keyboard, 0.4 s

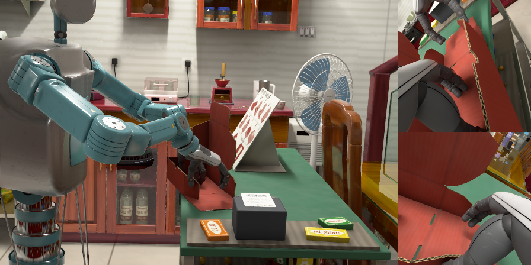R 37 456 1605, -2 95 30, 100 0 9, 75, tips 15 3 124, 21 93 125, 5 93 126. L -11 492 1782, 8 100 5, -58 1 82, 68, tips 15 -4 124, 21 -87 125, 4 -87 125. Base. Camera 510, 1 19 98, 100 -4 0

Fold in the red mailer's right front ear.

R> a14 w28 k3 q4 x3 thumb 0 0 -1 index 0 -2 0 middle 0 -3 0 L> x15
